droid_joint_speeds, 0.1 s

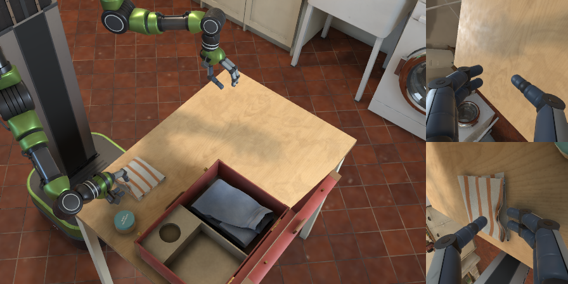R joints 16 14 49 73 -99 61, 485 -138 37, 0 64 -77, 0 -77 -64, 30, tips 0 -24 146, 12 23 147, -12 23 147. L joints 26 1 103 9 -107 -12, 521 371 162, 65 0 -76, -74 -25 -63, 45, tips 0 32 146, 12 -30 147, -12 -30 147. Torso joints 763. Base. Camera 1188 -614 1323, -36 50 -79, 77 63 5

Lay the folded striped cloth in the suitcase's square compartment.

[0.11, -0.12, 0.44, -0.15, -0.13, 0.23, 0.76, 0.000, 0.000, 0.000, 0.000, 0.000, 0.000, 0.000, 0.000, 0.000, 0.00, 0.00, 0.00, 0.00, 0.00, 0.00, 0.64, 0.000, 0.000, 0.000, 0.000, 0.000, 0.000, 0.000, 0.000, 0.000, 0.000, 0.000, 0.000, 0.00]
